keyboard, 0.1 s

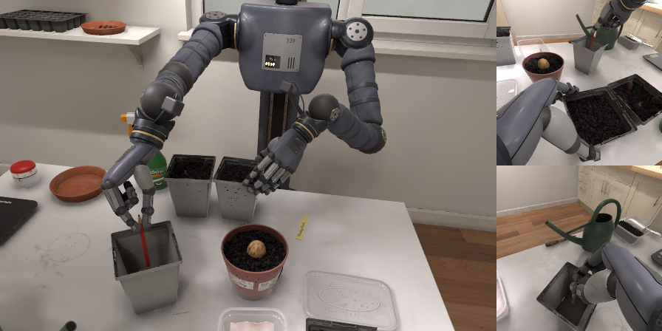R -172 403 448, 31 84 -44, -82 0 -58, 0, tips 15 38 124, 16 55 125, 6 45 63, -10 43 56, -22 42 51. L 29 451 694, -65 74 15, 23 1 97, 96, tips 16 12 122, 22 -106 124, 4 -108 124, -13 -102 121, -28 -101 104. Camera 584, 2 53 85, 100 -3 0

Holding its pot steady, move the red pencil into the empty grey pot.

R> d1 f4 L> x7
